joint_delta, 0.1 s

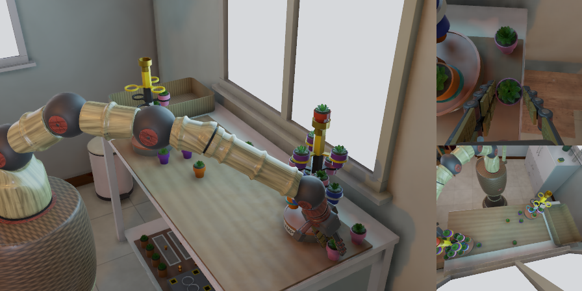R joints 62 60 24 33 28 46 -63, 532 -756 62, 45 -13 -88, -27 -96 0, 47. Torso joints 236. Base. Camera -471 -1129 992, 68 54 -50, 61 -79 -2

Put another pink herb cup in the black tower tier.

R501474510517496489512497 B500500500
